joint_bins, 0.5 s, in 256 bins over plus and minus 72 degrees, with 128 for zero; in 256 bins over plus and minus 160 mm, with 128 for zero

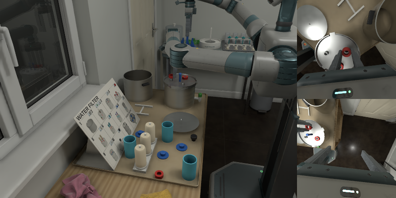R joints 130 65 -108 98 -71 106 -147, 525 -471 404, 0 0 -100, 0 -100 0, 128. L joints 90 -8 -86 72 -92 93 -41, 589 -179 196, 0 0 -100, 86 -51 0, 36. Torso joints 703. Base. Camera 362 1202 790, 24 -84 -48, -97 -25 -3

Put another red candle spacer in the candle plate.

128 128 128 128 128 128 128 255 127 128 127 128 127 127 128 55 128 128 128 128
